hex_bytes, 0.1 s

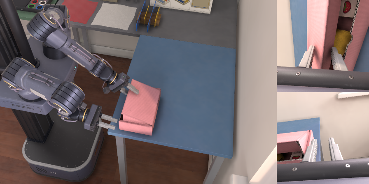R -109 1134 726, 96 17 -24, -25 2 -97, 25. L -22 1151 914, 75 64 -17, -63 77 14, 37. Base. Camera 1257, 0 78 63, 100 0 0

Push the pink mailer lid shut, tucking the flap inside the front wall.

800800800800800800C4B8038197B87317F880886E800800800
